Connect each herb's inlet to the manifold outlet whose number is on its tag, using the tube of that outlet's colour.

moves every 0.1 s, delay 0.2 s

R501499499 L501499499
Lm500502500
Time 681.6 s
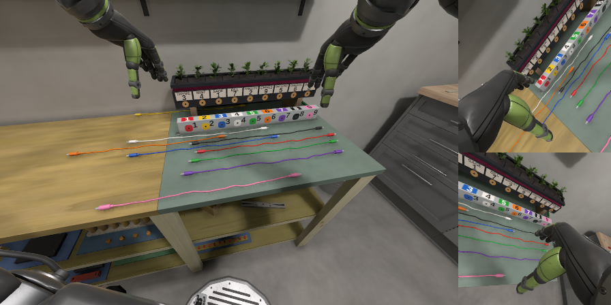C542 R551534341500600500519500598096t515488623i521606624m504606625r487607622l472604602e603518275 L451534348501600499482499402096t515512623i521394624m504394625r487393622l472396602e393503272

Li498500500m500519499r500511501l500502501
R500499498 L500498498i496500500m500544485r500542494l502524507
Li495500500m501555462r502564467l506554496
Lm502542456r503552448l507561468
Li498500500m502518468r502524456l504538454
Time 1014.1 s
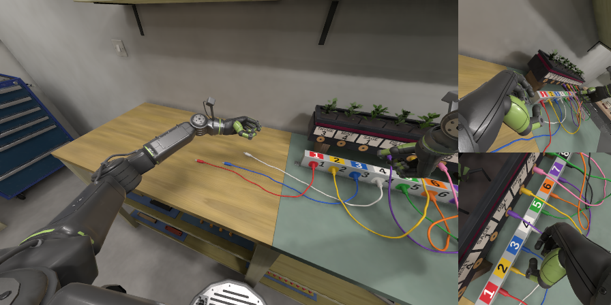C542 R614587337464577552585550484009t517530606i518564608m506544574r490541566l478539560e629561247 L520584367582521447446499416009t518470606i518436608m506457574r490460566l479461559e418584313

R450500510502485496500 L446499505e477498489
R450500510502486496500 L447499505e480497490
R450500511502486496500e487500527 L446499505e482495491
R450500511502486496500 L446500505e484495491
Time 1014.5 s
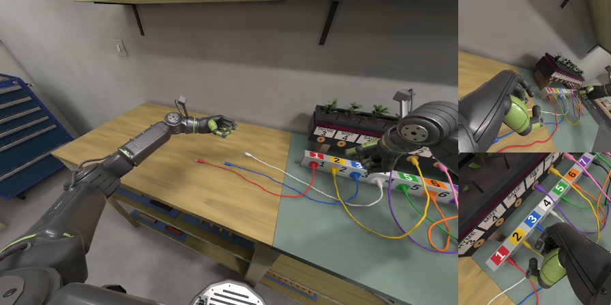C542 R592587342458578546589545505009t517530606i518564608m506544574r490541566l478539560e626563257 L497584369582521447446499416009t518470606i518436608m506457574r490460566l479461559e407583308

R451499510502486496500 L447499505e487494493
R450499510502486496500 L447499505e490494495
R451499510503486496500 L447498505e494493498
R451499510503486497500 L448499504e496490501
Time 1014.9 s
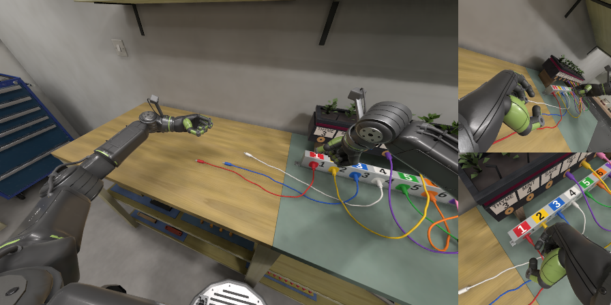C542 R570588347454580539589539526009t517530606i518564608m506544574r490541566l478539560e618563270 L473584372582521447446500416009t518470606i518436608m506457574r490460566l479461559e400580304

R451499510502486496500 L449499504
R452500510502486496500 L450499504
R452501511503486496500 L452499504
R458501509503488497500e475498521 L463499503
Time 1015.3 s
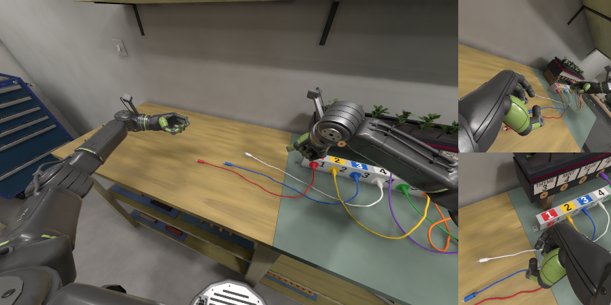C542 R548588351452582532583532545009t517530606i518564608m506544574r490541566l478539560e608563282 L450584374582521447446500416009t518470606i518436608m506457574r490460566l479461559e400576305

R467501507502490498500e481496515 L479499501
R473501505501492498500 L488499500
R473502505501492498500 L492497497e533476524
R465503507502490497500 L497496495e524484516
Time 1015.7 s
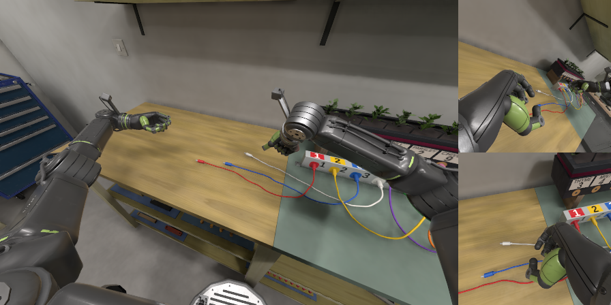C542 R529589355451583525575526561009t517530606i518564608m506544574r490541566l478539560e598563289 L434585376582521447446500416009t518470606i518436608m506457574r490460566l479461559e408569312

R456505509503487496500 Le508494506
R451506510503486496500
R451507510503486496500
R453510510503486496500
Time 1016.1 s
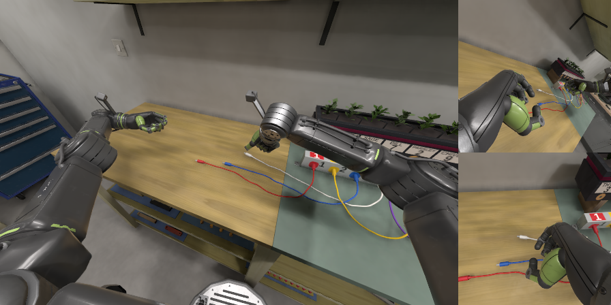C542 R513591358451585519565521573009t517530606i518564608m506544574r490541566l478539560e584562296 L433584375582521447446500416009t518470606i518436608m506457574r490460566l479461559e414564316

R454512510502486496500e463500511
R455514510502486496500e462500509
R455516510503487497500e461498507
R455519509503489498500e460497505
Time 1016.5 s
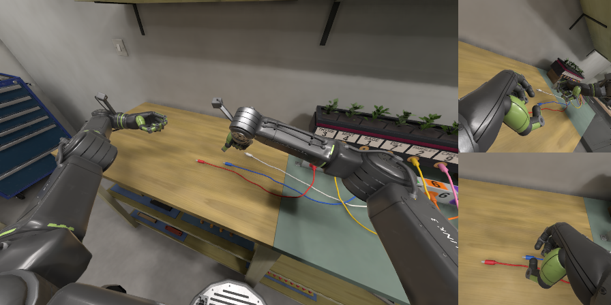C542 R492596363454588511549515586009t517530606i518564608m506544574r490541566l478539560e568562301 L433584375582521447446500416009t518470606i518436608m506457574r490460566l479461559e415563316

R458521509502493498500e457501502
R465526507501496499500e460510499
R474531505e466516497 L502498497
R486530502e479516496
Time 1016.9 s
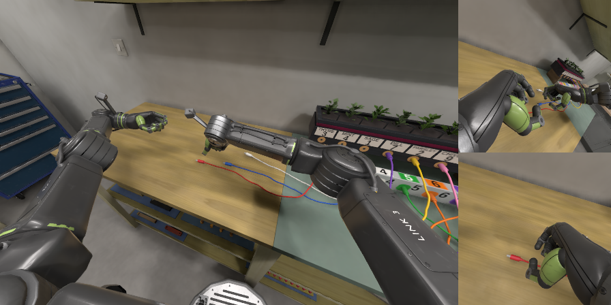C542 R472606367456590507536511592009t517530606i518564608m506544574r490541566l478539560e551563302 L433584375582521447446500416009t518470606i518436608m506457574r490460566l479461559e415563316

R497523500
R502513499
hold
hold
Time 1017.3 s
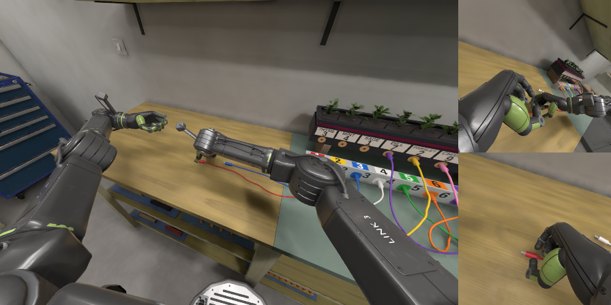C542 R467618368456589507536511593009t517530606i518564608m506544574r490541566l478539560e546569301 L433584376582521447446500416009t518470606i518436608m506457574r490460566l479461559e415564316

hold
hold
hold
R502499498 L503499497
R503499498
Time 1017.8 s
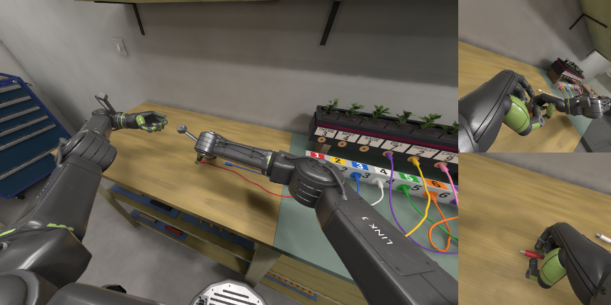C542 R467618368456589507536511593009t517530606i518564608m506544574r490541566l478539560e546569301 L433584376582521447446500416009t518470606i518436608m506457574r490460566l479461559e415564316

R503499498
hold
hold
R502505502500499500500
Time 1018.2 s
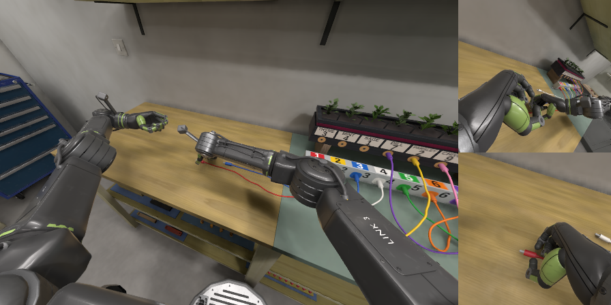C542 R467618368456589507536511593009t517530606i518564608m506544574r490541566l478539560e547569301 L434584376582521447446500416009t518470606i518436608m506457574r490460566l479461559e414564316

R502511505500498500500
R502515504501498500500
R502515502
R501513499500499500500
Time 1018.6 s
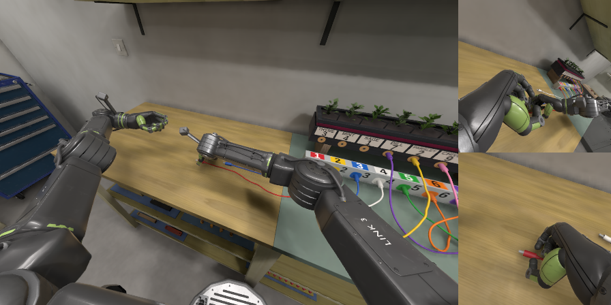C542 R468623370456589506534510593009t517530606i518564608m506544574r490541566l478539560e546571300 L434584376582521447446500416009t518470606i518436608m506457574r490460566l479461559e414564316

R501508498
R501504498
Ri500500501
hold
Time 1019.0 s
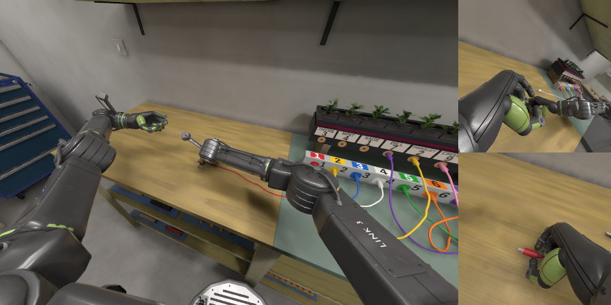C542 R468627370456589506533510594008t517530606i518564607m506544574r490541566l478539560e545574300 L433584376582521447446500416009t518470606i518436608m506457574r490460566l479461559e414564316

L502499497
Ri499501502
hold
Rt501505500i500497502
Ri500496501
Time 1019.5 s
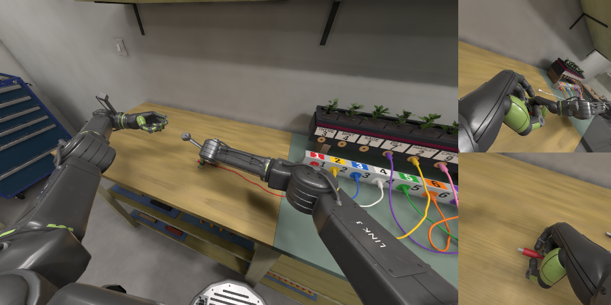C542 R468627370456590506533510594008t517530606i518563607m506544574r490541566l478539560e545574300 L434584376582521447446500416009t518470606i518436608m506457574r490460566l479461559e414565316

hold
R500502497t500502500i500496500
Rt500499499i500499500
Rt501502497i501496498m500500498r500500498l501500498
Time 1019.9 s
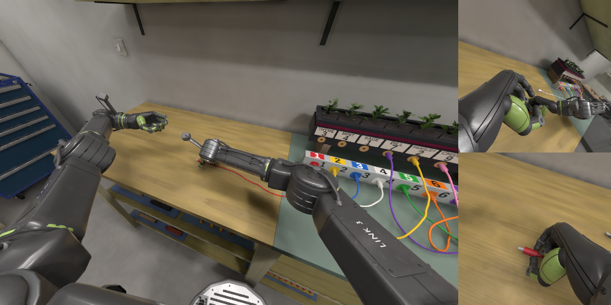C542 R468627371456590506533510594003t518534606i518560607m506544574r490541566l478539560e545574300 L433584376582521447446500416009t518470606i518436608m506457574r490460566l479461559e414565316

Rt501507496i501493497m500500497r500500497
Rm500500497l501500497
Rt500508497i501493498m500500497r500500497
Rm500500497r500500497l501500497
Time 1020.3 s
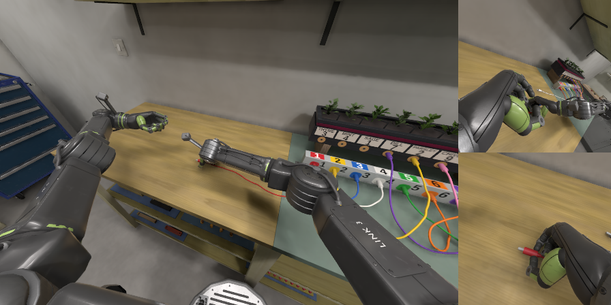C542 R468627370456590506533510594001t518535605i519558606m506544572r490541563l479539558e545574300 L433584376582521447446500416009t518470606i518436608m506457574r490460566l479461559e414565316

Ri501492497m500500497
R500500498t501508497m500500497r500500497l500500498
R500498498m500500497l500500498
hold
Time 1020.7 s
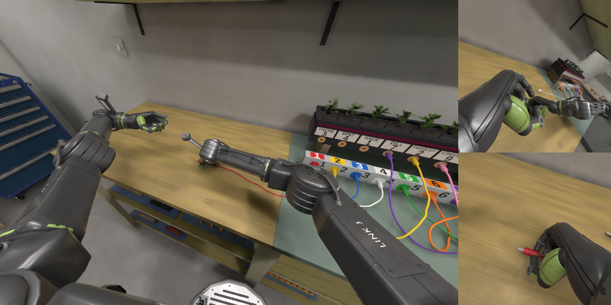C542 R468627370456590506533510594001t518535605i518558607m506544568r490540560l479539555e545574300 L433584376582521447446500416009t518470606i518436608m506457574r490460566l479461559e414565316

Rt501507497i501493497m500500497r500501498l500501498
Rt501504498i501496498r500501498
Rt500503499i500497499m500501498
R501497498t500504498r499501499l500501499
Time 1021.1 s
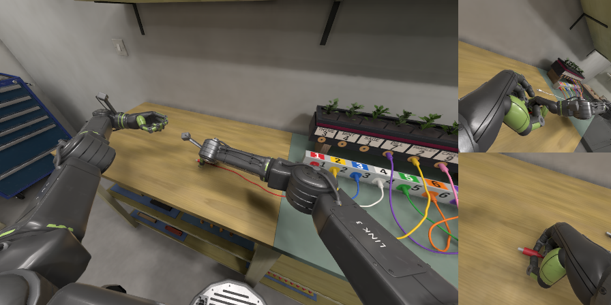C542 R468627370456590506533510594001t518535606i518558607m506544565r490541558l479540553e545574300 L434584376582521447446500416009t518470606i518436608m506457574r490460566l479461559e414565316

R501487498i501496498m500501499
R501474499t500505498i501495498r500501499l500501499
R501461499500502501500r500502499e502478504
R503453499500504501500t501505498
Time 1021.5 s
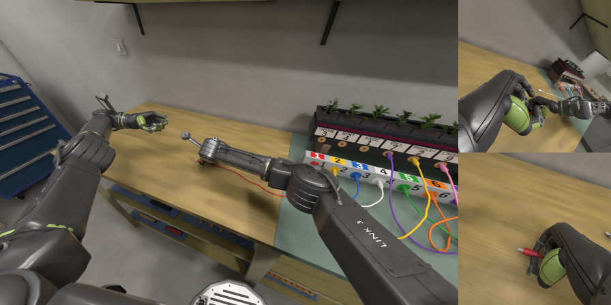C542 R468623370456589506533510594002t517535606i518558608m506545563r490542557l478541552e546571300 L434584376582521447446500416009t518470606i518436608m506457574r490460566l479461559e414565316

R511452498499508502500
R519457497497511504500e512475502 L503499497
R523469497497511504500i501494497e516475502 L508500498e486513491
R523479497498509503500t501507497i501493497e515482502 L513499496
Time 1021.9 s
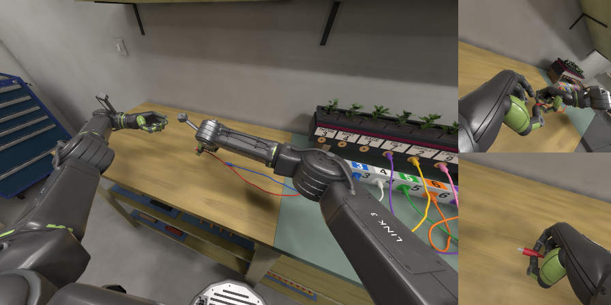C542 R471604370454588509541512590002t518535606i518558608m506545563r490543556l478542551e551560302 L434584376582521447446500416009t518470606i518436608m506457574r490460566l479461559e413566315

R522486496499508502500t501505498i501495498 L515497494
R524486496499508502500 L519497494
R535486496498510503500 L532497495
R545487495497513504500t500505498i501495497 L545498495
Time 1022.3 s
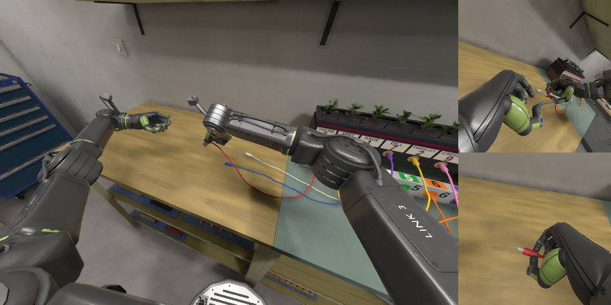C542 R480595369452587513553517583002t518534606i518558608m506545563r490543556l478542551e559554303 L439584375582521446445500416009t518470606i518436608m506457574r490460566l479461559e403573308

R549489494497515504500t500506498 L552498495
R549491493497515504500t500507497i501493496e533496493 L553498495e502507500
R549493491497514504500t501508496i501492496e534497491 L552498495e507509501
R549494490497514504500t501510495i501491495e534499489 L551498495e510509503
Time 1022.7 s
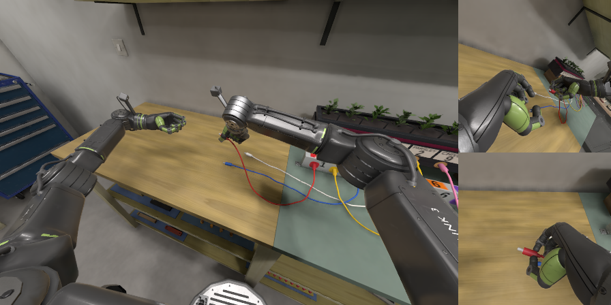C542 R499590368450584520568523570002t518534606i519558608m506545563r490543556l478542551e574553300 L458584374582521446445500416009t518470606i518436608m506457574r490460566l479461559e401578305

R548495490497514504500t501508496i501493496e533501487 L551499495
R548495490497514504500t501507497e530503487 L551499495
R549496490497515504500t501506498i501495497 L552499495
R549497489497515504500t501505498e530501484 L552498496
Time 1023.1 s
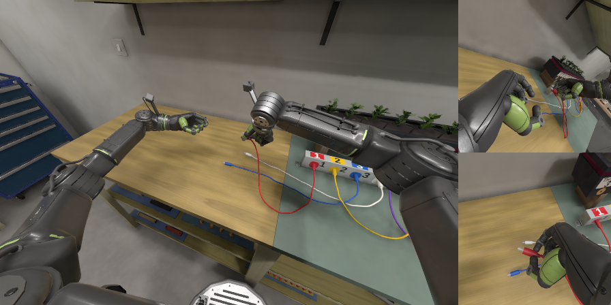C542 R520588365450582528579531553002t518535606i518558608m506545563r490543556l478542551e590553295 L480584372582521446445500416009t518470606i518436608m506457574r490460566l479461559e406581307

R548499488497514504500e529501482 L551500495
R548497489497514504500e528501481 L551498495501499500500
R548498488497515505500e526502480 L551498495
R548498488497515505500e524501480 L551498495
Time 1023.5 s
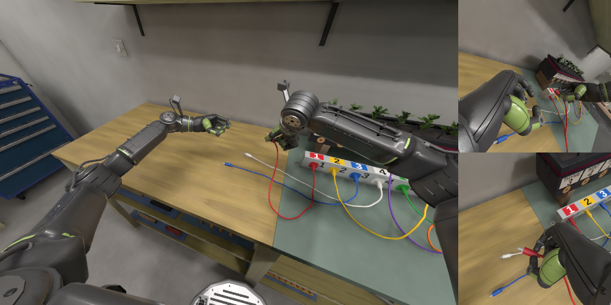C542 R542588361452580536587538532002t518535606i518558607m506545563r490543556l478542551e603555286 L503585371582521446445500416009t518470606i518436608m506457574r490460566l479461559e415584311

R548499488497514504500 L551499495
R548500487497514504500 L551499496
R547500488497515504500 L550499496
R547500488497515504500 L549499495
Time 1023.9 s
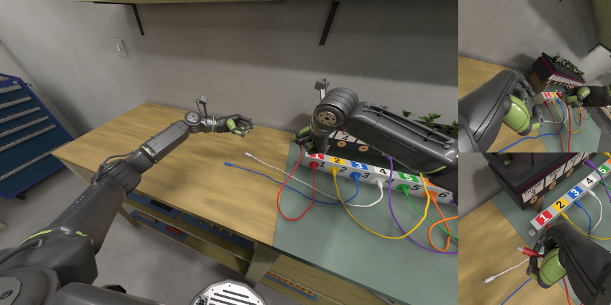C542 R563587357455578543589545511002t518534606i518558607m506545563r490543556l478542551e613556276 L525584370582521447445500416009t518470606i518436608m506457574r490460566l479461559e428584316

R547500488497514504500 L546498496e536494507
R547500488497515504500e515498479 L543499496e535493505
R547501489498515503500 L533498496e529494503
R546501489498515503500 L522499497e520495501
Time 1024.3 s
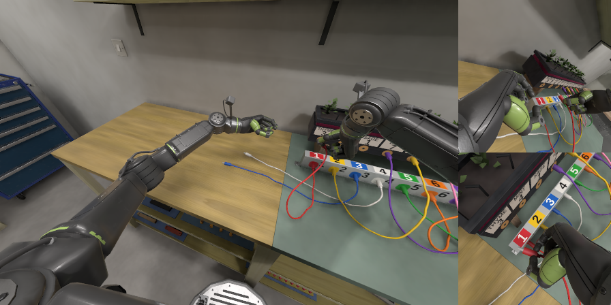C542 R585587352460578549585551489002t518534606i518558607m506545563r490543556l478542551e620556266 L547584369582521447445500416009t518470606i518436608m506457574r490460566l479461559e444582319

R546503490497515504500 L510498499e511496501
R545506492497513504500
R541511495499508502500
R535517498
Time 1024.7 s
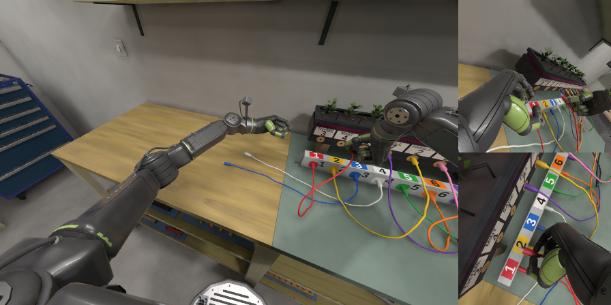C542 R606589348467577554577555468002t518535606i518558607m506545563r490543556l478542551e624556259 L555584368582521447446500416009t518470606i518436608m506457574r490460566l479461559e449581320

R524519502
R512517504
R503508503
R499501500500500499500 L498499499
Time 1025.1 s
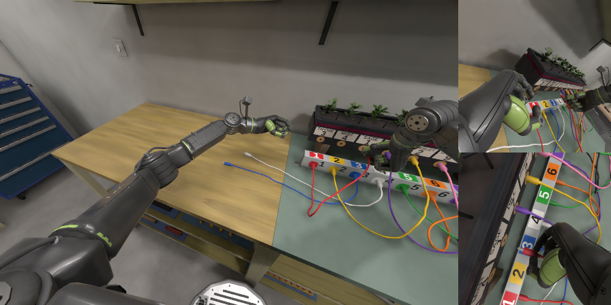C542 R620597349468577555575556464002t518535606i518558607m506545563r490543556l478542551e625559257 L555584368582521447446500416009t518470606i518436608m506457574r490460566l479461559e448581320

hold
hold
hold
hold
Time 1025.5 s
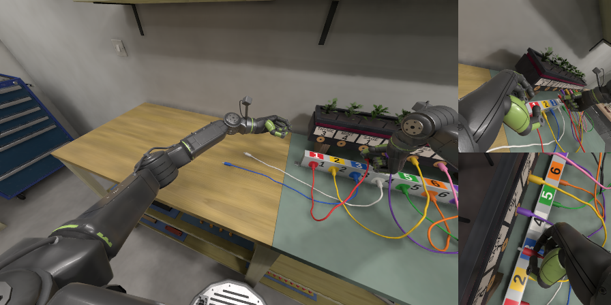C542 R620599349469578555575556464002t518535606i518558607m506545563r490543556l478542551e626559257 L555584368582521447446500416009t518470606i518436608m506457574r490460566l479461559e449581319

R498498500 L497498499
R496498500 L496498500
hold
hold
hold
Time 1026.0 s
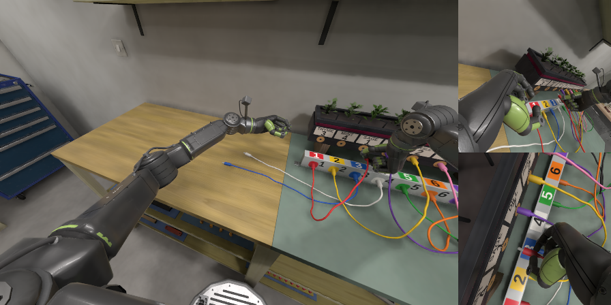C542 R620598349469578555575556464002t518535606i518558607m506545563r490543556l478542551e625559257 L554584368582521447446500416009t518470606i518436608m506457574r490460566l479461559e448581319

hold
hold
R502498506500501500500
R504497512
